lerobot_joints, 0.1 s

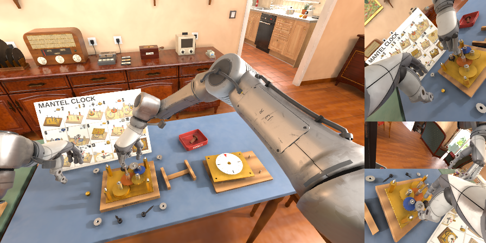R joints 95 24 -127 62 -2 56 65, 630 34 92, -1 3 -100, -53 85 3, 25, tips 14 22 134, 16 79 135, 6 47 80, -11 44 71. L joints 91 74 -113 129 34 -41 84, 591 218 159, 0 0 -100, -94 35 0, 60, tips 12 -12 134, 25 -89 136, 6 -89 136, -11 -89 131. Torso joints 726. Base. Camera 140 -23 638, 76 -23 -61, -28 -96 0
{"right_j1.pos": 95.0, "right_j2.pos": 24.5, "right_j3.pos": -127.3, "right_j4.pos": 61.6, "right_j5.pos": -1.9, "right_j6.pos": 56.2, "right_j7.pos": 64.7, "right_grip.pos": 24, "right_thumb_x.pos": 13.9, "right_thumb_y.pos": 22.1, "right_thumb_z.pos": 134.1, "right_index_x.pos": 16.2, "right_index_y.pos": 79.3, "right_index_z.pos": 135.2, "right_middle_x.pos": 6.3, "right_middle_y.pos": 46.9, "right_middle_z.pos": 80.0, "right_ring_x.pos": -10.8, "right_ring_y.pos": 43.6, "right_ring_z.pos": 71.1, "left_j1.pos": 90.7, "left_j2.pos": 74.2, "left_j3.pos": -113.4, "left_j4.pos": 129.1, "left_j5.pos": 34.1, "left_j6.pos": -41.0, "left_j7.pos": 83.9, "left_grip.pos": 58, "left_thumb_x.pos": 12.3, "left_thumb_y.pos": -12.5, "left_thumb_z.pos": 134.0, "left_index_x.pos": 24.5, "left_index_y.pos": -88.6, "left_index_z.pos": 135.6, "left_middle_x.pos": 6.4, "left_middle_y.pos": -89.3, "left_middle_z.pos": 135.8, "left_ring_x.pos": -11.4, "left_ring_y.pos": -89.1, "left_ring_z.pos": 131.1, "t1.pos": 726.4, "forward.pos": 0.0, "left.pos": 0.0, "turn_left.pos": 0.0}

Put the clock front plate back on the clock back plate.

{"right_j1.pos": 97.4, "right_j2.pos": 28.2, "right_j3.pos": -126.6, "right_j4.pos": 67.0, "right_j5.pos": -1.7, "right_j6.pos": 53.3, "right_j7.pos": 68.5, "right_grip.pos": 24, "right_thumb_x.pos": 14.3, "right_thumb_y.pos": 21.6, "right_thumb_z.pos": 134.1, "right_index_x.pos": 16.0, "right_index_y.pos": 79.2, "right_index_z.pos": 135.2, "right_middle_x.pos": 6.2, "right_middle_y.pos": 47.1, "right_middle_z.pos": 80.3, "right_ring_x.pos": -10.8, "right_ring_y.pos": 43.6, "right_ring_z.pos": 71.2, "left_j1.pos": 90.7, "left_j2.pos": 74.1, "left_j3.pos": -113.4, "left_j4.pos": 129.1, "left_j5.pos": 34.1, "left_j6.pos": -41.1, "left_j7.pos": 83.9, "left_grip.pos": 59, "left_thumb_x.pos": 12.4, "left_thumb_y.pos": -11.7, "left_thumb_z.pos": 134.0, "left_index_x.pos": 24.5, "left_index_y.pos": -87.9, "left_index_z.pos": 135.6, "left_middle_x.pos": 6.4, "left_middle_y.pos": -89.7, "left_middle_z.pos": 135.7, "left_ring_x.pos": -11.4, "left_ring_y.pos": -89.2, "left_ring_z.pos": 131.2, "t1.pos": 726.4, "forward.pos": 0.1, "left.pos": -0.1, "turn_left.pos": 0.0}
